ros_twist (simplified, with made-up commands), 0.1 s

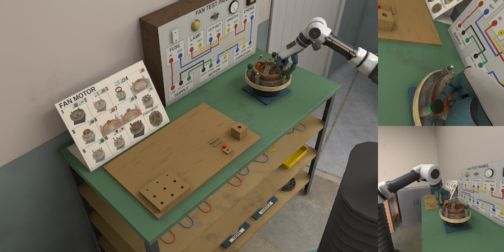R 495 -494 156, -1 0 -100, 90 43 -1, 15, tips 15 26 124, 15 68 126, 6 43 74, -10 40 66, -22 39 59. Base. Camera 212 905 1098, 36 -65 -67, -89 -45 -4

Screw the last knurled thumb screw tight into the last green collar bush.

twist: {linear: {x: 0.003, y: -0.002, z: 0.001}, angular: {x: -0.01, y: 0.02, z: 1.24}}
gripper: {position: 0.015}
thumb: {thumb_x: 0.000, thumb_y: 0.000, thumb_z: 0.000}
index: {index_x: 0.000, index_y: 0.000, index_z: 0.000}
middle: {middle_x: 0.000, middle_y: 0.000, middle_z: 0.000}
ring: {ring_x: 0.000, ring_y: 0.000, ring_z: 0.000}
little: {little_x: 0.000, little_y: 0.000, little_z: 0.000}
cmd_vel: {linear: {x: 0.000, y: 0.000}, angular: {z: 0.00}}
